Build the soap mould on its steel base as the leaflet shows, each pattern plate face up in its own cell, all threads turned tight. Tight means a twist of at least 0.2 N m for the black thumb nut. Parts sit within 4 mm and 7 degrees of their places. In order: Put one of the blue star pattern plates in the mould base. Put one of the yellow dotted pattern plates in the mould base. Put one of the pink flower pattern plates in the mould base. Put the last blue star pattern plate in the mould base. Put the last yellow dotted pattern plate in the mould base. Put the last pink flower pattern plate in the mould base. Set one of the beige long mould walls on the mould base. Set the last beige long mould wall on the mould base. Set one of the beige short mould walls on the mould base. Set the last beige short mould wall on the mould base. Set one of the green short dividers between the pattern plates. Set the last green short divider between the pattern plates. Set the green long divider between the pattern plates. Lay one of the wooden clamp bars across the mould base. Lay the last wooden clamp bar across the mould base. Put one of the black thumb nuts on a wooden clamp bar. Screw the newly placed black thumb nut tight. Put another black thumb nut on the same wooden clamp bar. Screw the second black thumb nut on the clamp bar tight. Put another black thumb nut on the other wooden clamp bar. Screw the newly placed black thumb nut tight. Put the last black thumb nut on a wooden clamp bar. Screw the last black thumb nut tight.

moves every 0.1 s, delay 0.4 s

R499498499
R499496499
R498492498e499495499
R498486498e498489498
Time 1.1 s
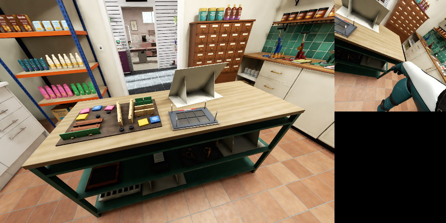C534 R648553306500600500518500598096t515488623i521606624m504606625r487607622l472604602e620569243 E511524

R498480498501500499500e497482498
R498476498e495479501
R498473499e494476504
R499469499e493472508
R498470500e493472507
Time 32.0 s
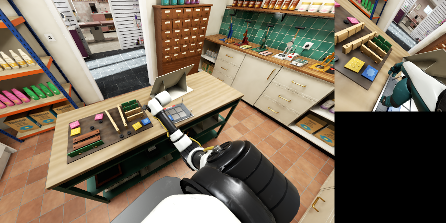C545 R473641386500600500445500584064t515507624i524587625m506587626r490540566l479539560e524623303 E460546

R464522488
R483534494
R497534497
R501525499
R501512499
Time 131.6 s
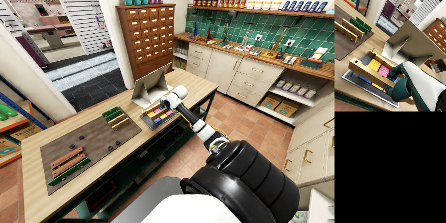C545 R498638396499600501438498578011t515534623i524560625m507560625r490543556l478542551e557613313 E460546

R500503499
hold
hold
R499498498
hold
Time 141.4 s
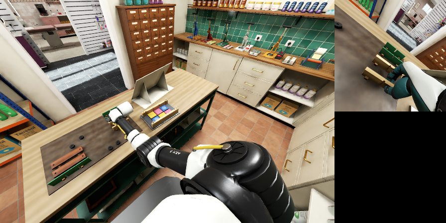C545 R421659384499600500431499572008t515534625i524557626m506557626r490540566l478539559e485607303 E460546

Ri498490496r500500497l500501498
Rr500500497l500500498
hold
Rr500501497l500501498
hold
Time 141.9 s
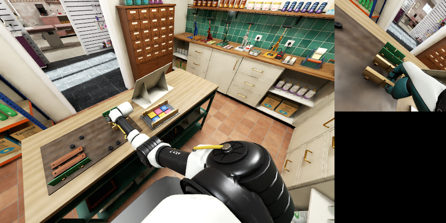C545 R421659384499600500431500572006t515537624i523558626m506558625r490540562l479540555e485607303 E460546

hold
Rr499501499l500501499
hold
hold
Rr500501499
hold
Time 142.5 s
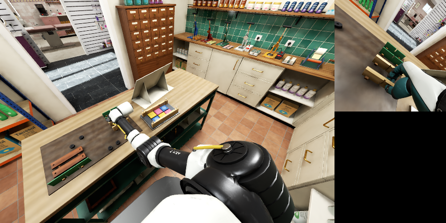C545 R421659384499600500431500572006t515537624i523558625m506558625r490542557l478542552e485607303 E460546

hold
R500488498
R501477498
R500463498
R501455499
R508449502500504500500
R519453507500510499500
R537470514500519499500
R551487520499527500500
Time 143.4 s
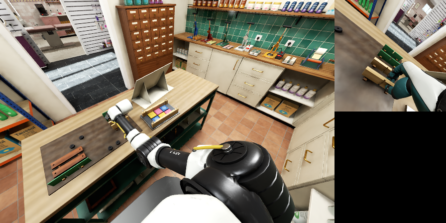C545 R421652383499600500431499572006t515537624i523558625m506558625r490542556l478542551e485607302 E460546

R561498524499531500500
R561498524500532500500
R560499524500532499500
R560499523500532499500
R560498524500532499500
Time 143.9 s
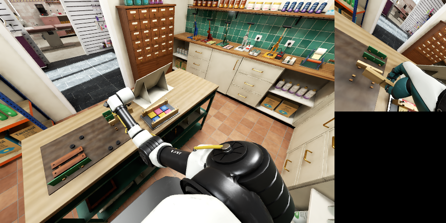C545 R434635389500600500450500586006t515537624i523558625m506558625r490542556l478542551e489609304 E460546

R561498524500532499500
R562498524500533500500
R561498524500532500500
R560498524500532499500
R558498523500531499500
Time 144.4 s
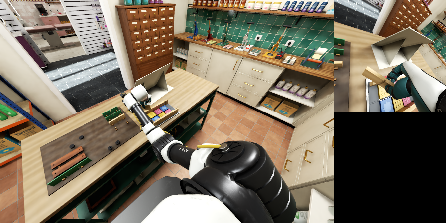C545 R463635401499600500502500600006t515537624i523558625m506558625r490542556l478542551e501612310 E460546

R555498521500529499500
R547498518500525500500
R536497513500519500500
R524497508500513500500
R512498503
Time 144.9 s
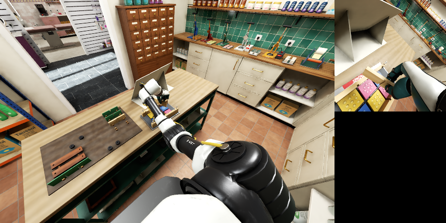C545 R494636414500600500554500584006t515537624i523558625m506558625r490542556l478542551e511608321 E460546

R504497500501502499500
hold
R499498498
R500498499500500500500
hold
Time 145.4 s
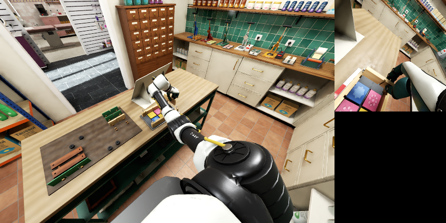C545 R510636420499600499576501565006t515537624i523558625m506558625r490542556l478542551e515601328 E460546

R500498498
hold
hold
R498508498501501499500
R498518497
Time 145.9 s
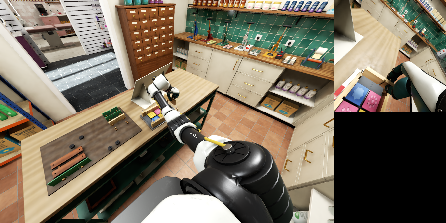C545 R510636420500600500577500564006t515537624i523558625m506558625r490542556l478542551e515601328 E460546

R497523496501501498500
R499517497502501498500
R498510498
hold
hold
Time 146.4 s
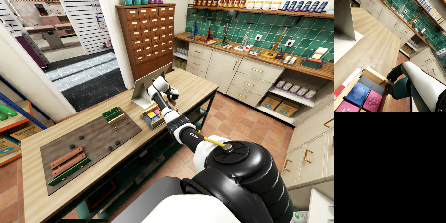C545 R509639420501600500577499564006t515537624i523558625m506558625r490542556l478542551e515602327 E460546

R500497498
hold
hold
hold
hold
R500499498501499501500
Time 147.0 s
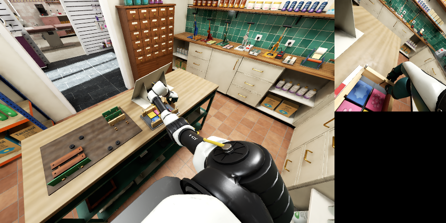C545 R509645420502600502578497563006t515537624i523558625m506558625r490542556l478542551e514603326 E460546

R500500498
R501502498
R500503498
R500503498
R499503499
R500502499
R500502498
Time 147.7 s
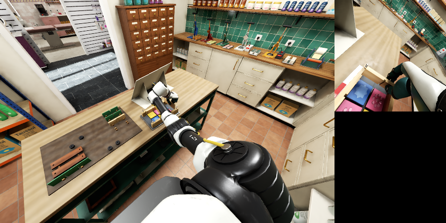C545 R509646420501600503577497564006t515537624i523558625m506558625r490542556l478542551e515604325 E460546

R500500498
hold
hold
hold
R500499498
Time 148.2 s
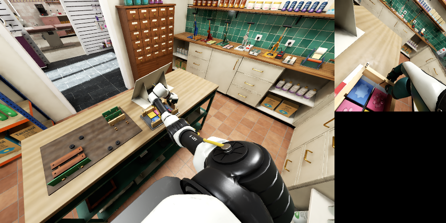C545 R509648420502600503577497564006t515537624i523558625m506558625r490542556l478542551e514604325 E460546

R500501498t502518493i498489496m500490495
R500503498
R500503499
R499503499
R499503498
R500504498
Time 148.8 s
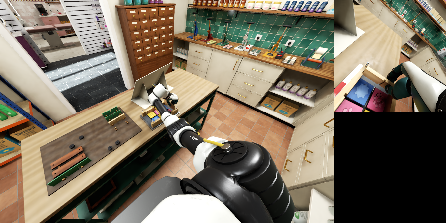C545 R509649420501600503577497564006t515537624i523558625m506558625r490542556l478542551e514605325 E460546

R500504498
R500504498
R499503498
R500503498
R499503498
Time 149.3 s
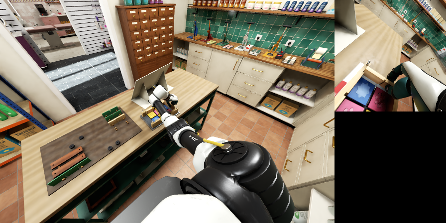C545 R509652420502600503577497564006t515537624i523558625m507558625r490542556l478542551e514605325 E460546

R500504498
R500504498
R500504498
R499503499
R499502499
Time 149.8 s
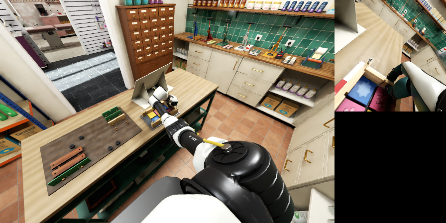C545 R509654420502600503577497564005t515537624i523558625m507558625r490542556l478542551e514605325 E460546

hold
hold
R500498498
hold
Rt502514495i499492497m499493497
